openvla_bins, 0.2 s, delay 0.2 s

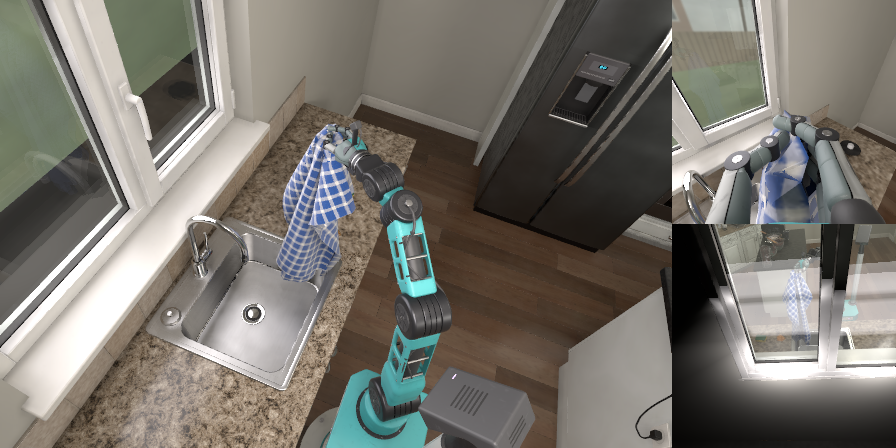R -12 -230 1091, -52 -60 61, 85 -37 37, 0, tips 0 -2 118, 19 -3 118, 0 13 124, -19 5 122. Camera 1364, 12 -61 -79

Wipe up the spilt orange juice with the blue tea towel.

140 107 158 128 135 142 0 128 128 128 128 128 128 128 128 128 128 128 128
